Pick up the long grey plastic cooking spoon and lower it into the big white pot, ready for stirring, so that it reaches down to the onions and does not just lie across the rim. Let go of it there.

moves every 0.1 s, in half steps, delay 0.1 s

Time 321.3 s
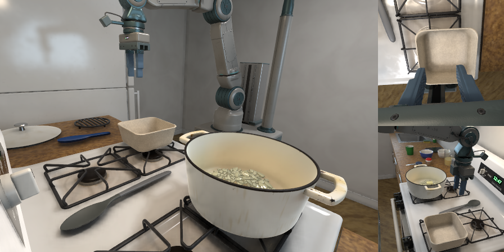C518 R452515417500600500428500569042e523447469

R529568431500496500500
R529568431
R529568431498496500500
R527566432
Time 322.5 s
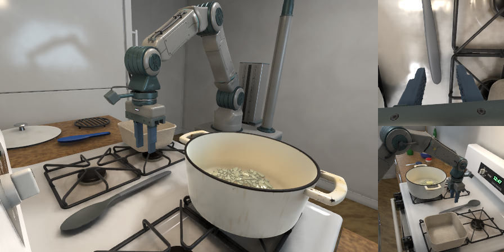C518 R470563373500600500422500563042e511463441

R503530490
hold
hold
R500498502
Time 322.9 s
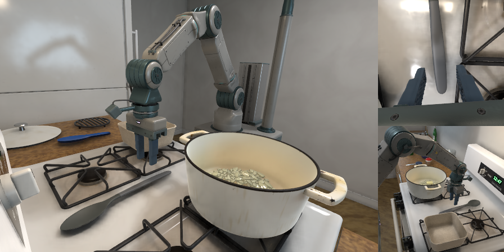C518 R471569371500600500421500562042e510466437

hold
R500504500
R502516500
R504530498
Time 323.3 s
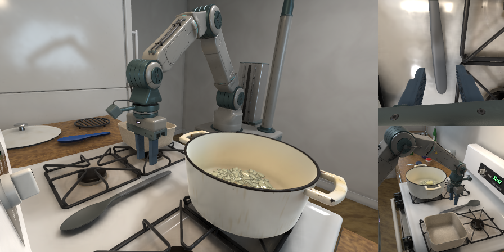C518 R471569371500600500421500562042e510466437

R506544498
R504550500
R502546500
R502540500
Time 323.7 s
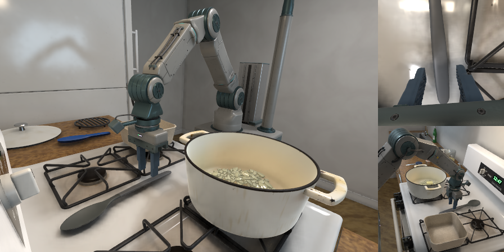C518 R472577371500600500421500562042e508469434

R500534500
R500526500
R500518500
R500512500
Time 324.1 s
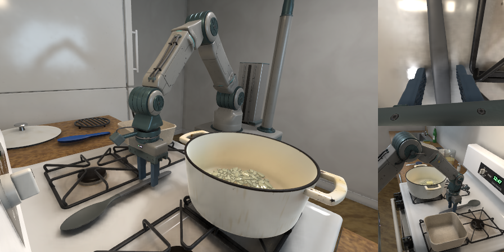C518 R472585371500600500421500562042e507473431

hold
hold
R500498500500500500460
R500500500500500500460
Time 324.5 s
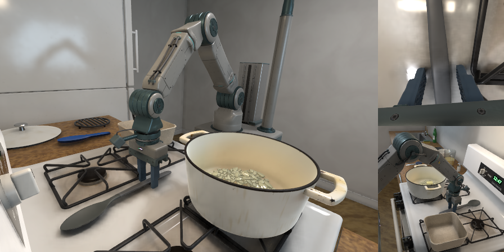C518 R472587371500600500421500562042e506473431

R500500500500500500466
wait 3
R500482500
R500460502
R500434502
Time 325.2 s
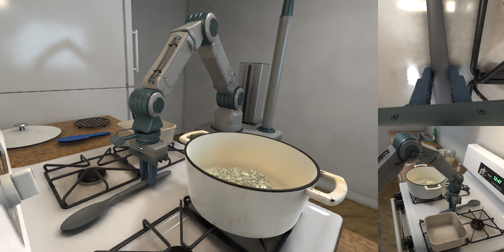C518 R472585371500600500421500562023e507473431

R500414500
R502402500502500500500
R506396500502502498500
R514398501502504498500
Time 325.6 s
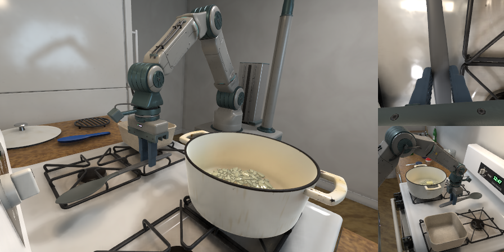C518 R472568371500600500421500562023e511466437

R524400502504504498500
R542406501504502498500
R556416499504502498500
R572430500504504498500
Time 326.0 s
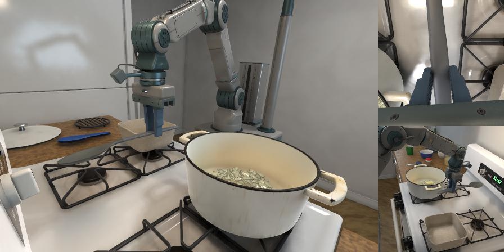C518 R478546371502600503423500563023e517459442

R586446501504504496500
R596464500504504496500
R602476498504504498500
R604488500504504498500
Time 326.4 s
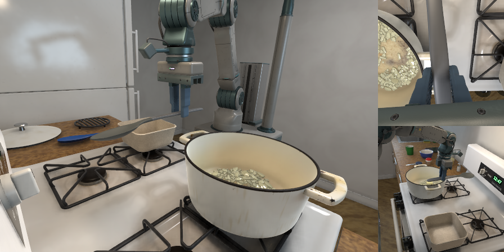C518 R496534371505600505425500566023e526454447

R604496500504504496500
R602500500
R604500500504502496500
R604498500504504496500
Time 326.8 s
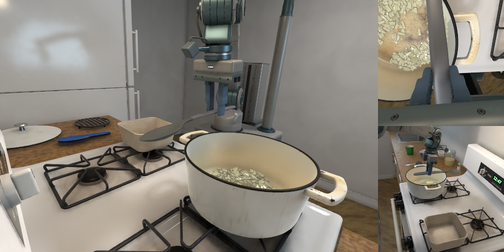C518 R519533370507599508426500568023e534451449

R604498500
R598500498502502498500
R590500499502504498500
R572500500502504498500
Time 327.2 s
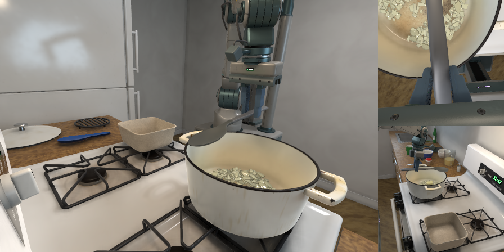C518 R541532370509599510428500569023e540450449

R550498500502502498500
R526498500
hold
hold
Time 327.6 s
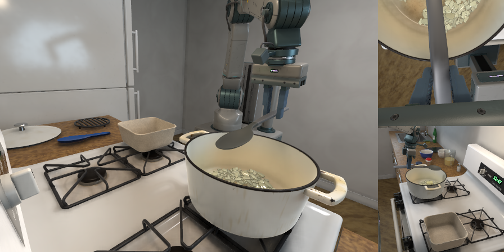C518 R553532370511599511429500571023e543450448

hold
R498512498504500496500
R496526496509500489500
R491542493515500485500
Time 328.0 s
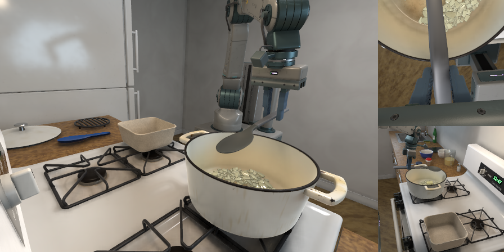C518 R553534370513598513429500571023e542451447

R489550491519500482500
R489550491518500480500
R491544493517500483500
R494540495513500487500
